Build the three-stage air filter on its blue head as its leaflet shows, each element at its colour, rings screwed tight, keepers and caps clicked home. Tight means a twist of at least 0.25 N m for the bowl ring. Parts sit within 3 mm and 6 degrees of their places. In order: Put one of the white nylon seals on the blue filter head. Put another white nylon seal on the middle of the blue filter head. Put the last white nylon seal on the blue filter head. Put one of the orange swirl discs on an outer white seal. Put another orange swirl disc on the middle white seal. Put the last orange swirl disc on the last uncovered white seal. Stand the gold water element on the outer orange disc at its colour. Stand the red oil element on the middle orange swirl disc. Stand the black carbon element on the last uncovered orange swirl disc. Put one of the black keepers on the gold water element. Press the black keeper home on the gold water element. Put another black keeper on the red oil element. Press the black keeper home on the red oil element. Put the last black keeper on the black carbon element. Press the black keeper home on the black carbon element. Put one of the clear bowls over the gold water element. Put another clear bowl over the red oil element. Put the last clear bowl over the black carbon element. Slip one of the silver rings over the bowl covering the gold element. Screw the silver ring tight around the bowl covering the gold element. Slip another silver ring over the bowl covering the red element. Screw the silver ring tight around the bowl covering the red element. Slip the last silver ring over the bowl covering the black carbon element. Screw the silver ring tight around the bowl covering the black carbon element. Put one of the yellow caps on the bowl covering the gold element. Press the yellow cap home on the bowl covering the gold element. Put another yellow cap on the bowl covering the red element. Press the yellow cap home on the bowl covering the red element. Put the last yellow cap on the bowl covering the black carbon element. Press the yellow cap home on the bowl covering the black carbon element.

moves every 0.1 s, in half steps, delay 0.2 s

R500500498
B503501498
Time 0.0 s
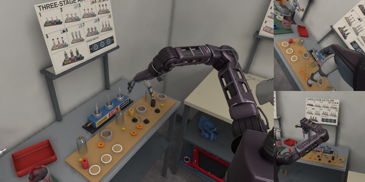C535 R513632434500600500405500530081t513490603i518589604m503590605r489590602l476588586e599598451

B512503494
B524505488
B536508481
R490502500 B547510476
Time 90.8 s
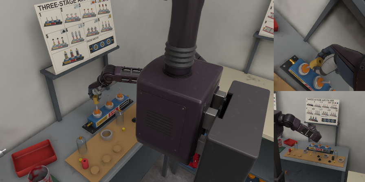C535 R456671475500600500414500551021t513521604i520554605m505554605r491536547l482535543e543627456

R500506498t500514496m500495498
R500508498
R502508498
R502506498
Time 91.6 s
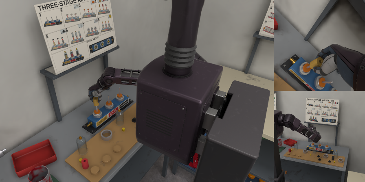C535 R456674475500600499414500551020t512521604i520554605m505554605r491536547l482535543e543628455

R500512498
R500528498
R501538496
R502538498
R500534498
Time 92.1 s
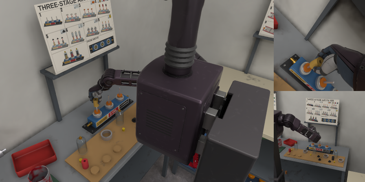C535 R456677475500600499414500551020t512521604i520554605m505554605r491536547l482535543e543629454

R500530498t501510498i499495499m500496499
R500518498t500503500i500498500m500499500
Rt500499500i500501500m500501500
R502500498t500497500i500503500m500503500
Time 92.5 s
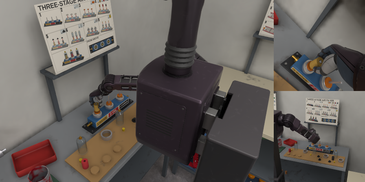C535 R456684475500600499414500551021t512521604i520554605m505554605r491536547l482535543e542631452

Rt500495500i500505500m500505500
Rt501492500i500510500m500510500r500500503l500500502
Rt501495500i500508500m500508500r500499503l500499503
Rt501498500r500498506l500498505
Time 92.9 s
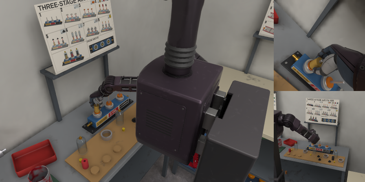C535 R456685475500600500414500551027t511518604i520557606m505557605r491536547l482535543e542631452

Ri500501500r500499504l500499503
Rr500500503l500500503
Rr500500502
hold
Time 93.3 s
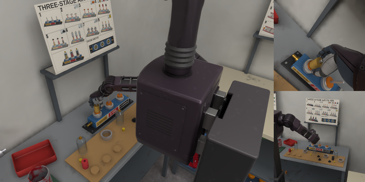C535 R456685475500600500414500551039t512513604i520565606m505565605r491534552l482533547e542631452

Rr500500502l501500501
hold
Rr500500501
Rl500500501
hold
Rl500499501
R500488498
R500466498e504484513
R499446494e507478519
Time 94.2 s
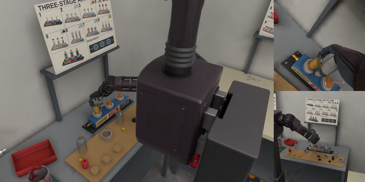C535 R456685475500600500414500551039t513514604i520565606m505565605r491534555l482533550e542631452

R500440488500498500500
R499446468500490500500
R498462440500480500500
R497482411500474500500
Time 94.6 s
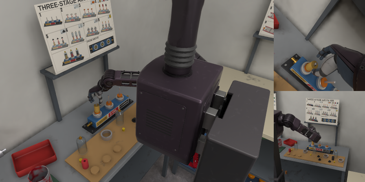C535 R456675473500600500414500550039t513514604i520565606m505565605r492534555l482532550e543628455

R496496393500470500500
R497504387500466500500
R497512383500464498500
R497516383500464498500
